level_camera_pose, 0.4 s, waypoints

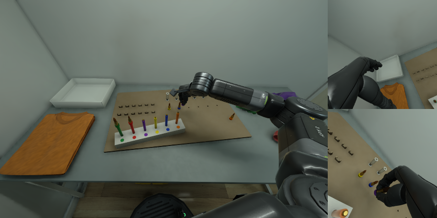R 113 439 475, 7 99 8, -26 -6 96, 4, tips 15 37 125, 24 54 125, 7 59 126, -10 41 57, -22 41 52. L -296 3 359, 0 100 0, 29 0 -96, 96, tips 15 12 123, 21 -106 124, 4 -106 125, -13 -107 122, -28 -104 102. Base. Head -17 44. Camera 1374, 1 72 69, 100 -1 0
R528610369507599508474494596004t500500500i500500500m500500500r500500500l500500500 L426501340500600500529500404096t500500500i500500500m500500500r500500500l500500500 B500500500 E500500

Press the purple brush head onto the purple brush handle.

R507601355506599509460494592000t500513496i499497499m499492496r500501499
